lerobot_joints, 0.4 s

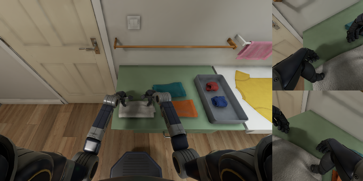R joints -11 12 1 75 7 -50 8, 524 -85 831, -3 20 -98, 100 6 -2, 57, tips 15 9 123, 21 81 126, 4 80 125, -13 81 122, -28 83 109. L joints -12 9 -1 77 0 -48 21, 516 84 827, 0 -21 -98, -100 -6 2, 53, tips 15 -13 125, 21 -80 125, 4 -81 125, -13 -81 122, -27 -83 109. Torso joints 708. Base. Head 0 55. Camera 105 0 1559, 57 0 -82, 0 -100 0
{"right_j1.pos": -11.3, "right_j2.pos": 11.7, "right_j3.pos": 1.1, "right_j4.pos": 75.0, "right_j5.pos": 6.9, "right_j6.pos": -49.8, "right_j7.pos": 7.9, "right_grip.pos": 59, "right_thumb_x.pos": 14.9, "right_thumb_y.pos": 8.7, "right_thumb_z.pos": 123.4, "right_index_x.pos": 21.2, "right_index_y.pos": 80.8, "right_index_z.pos": 125.6, "right_middle_x.pos": 3.9, "right_middle_y.pos": 80.5, "right_middle_z.pos": 125.4, "right_ring_x.pos": -12.7, "right_ring_y.pos": 81.0, "right_ring_z.pos": 121.6, "right_little_x.pos": -27.7, "right_little_y.pos": 83.3, "right_little_z.pos": 109.2, "left_j1.pos": -11.8, "left_j2.pos": 9.2, "left_j3.pos": -1.5, "left_j4.pos": 76.9, "left_j5.pos": -0.3, "left_j6.pos": -48.2, "left_j7.pos": 21.0, "left_grip.pos": 55, "left_thumb_x.pos": 15.0, "left_thumb_y.pos": -12.9, "left_thumb_z.pos": 124.5, "left_index_x.pos": 21.0, "left_index_y.pos": -80.5, "left_index_z.pos": 125.5, "left_middle_x.pos": 3.8, "left_middle_y.pos": -80.8, "left_middle_z.pos": 125.3, "left_ring_x.pos": -12.7, "left_ring_y.pos": -80.9, "left_ring_z.pos": 121.8, "left_little_x.pos": -27.2, "left_little_y.pos": -83.3, "left_little_z.pos": 109.4, "t1.pos": 708.5, "forward.pos": 0.0, "left.pos": 0.0, "turn_left.pos": 0.0, "pan.pos": 0.0, "tilt.pos": 55.0}

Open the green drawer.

{"right_j1.pos": -11.7, "right_j2.pos": 10.1, "right_j3.pos": 1.0, "right_j4.pos": 81.2, "right_j5.pos": 5.6, "right_j6.pos": -53.1, "right_j7.pos": 9.8, "right_grip.pos": 49, "right_thumb_x.pos": 14.7, "right_thumb_y.pos": 15.1, "right_thumb_z.pos": 124.5, "right_index_x.pos": 21.2, "right_index_y.pos": 77.3, "right_index_z.pos": 125.7, "right_middle_x.pos": 3.9, "right_middle_y.pos": 76.5, "right_middle_z.pos": 125.4, "right_ring_x.pos": -12.7, "right_ring_y.pos": 77.6, "right_ring_z.pos": 121.6, "right_little_x.pos": -27.5, "right_little_y.pos": 79.8, "right_little_z.pos": 109.3, "left_j1.pos": -11.8, "left_j2.pos": 9.2, "left_j3.pos": -1.5, "left_j4.pos": 76.9, "left_j5.pos": -0.3, "left_j6.pos": -48.3, "left_j7.pos": 21.1, "left_grip.pos": 56, "left_thumb_x.pos": 15.0, "left_thumb_y.pos": -11.9, "left_thumb_z.pos": 124.5, "left_index_x.pos": 21.0, "left_index_y.pos": -81.0, "left_index_z.pos": 125.5, "left_middle_x.pos": 3.9, "left_middle_y.pos": -81.2, "left_middle_z.pos": 125.3, "left_ring_x.pos": -12.6, "left_ring_y.pos": -81.4, "left_ring_z.pos": 121.8, "left_little_x.pos": -27.2, "left_little_y.pos": -83.6, "left_little_z.pos": 109.4, "t1.pos": 708.4, "forward.pos": -0.2, "left.pos": 0.0, "turn_left.pos": 0.0, "pan.pos": 0.0, "tilt.pos": 55.0}
